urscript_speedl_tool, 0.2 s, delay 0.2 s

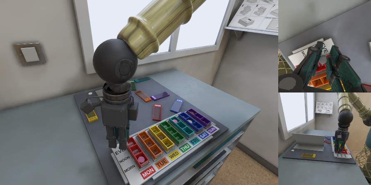R -44 323 255, -1 100 -1, 14 1 99, 19. Base. Camera 398, 2 53 85, 100 -4 0

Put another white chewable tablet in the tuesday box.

speedl(in_tool([-0.056, 0.127, 0.003, 0.00, 0.00, 1.34]), a=5)
rq_move(220)
set_base([0.000, 0.000, 0.00])
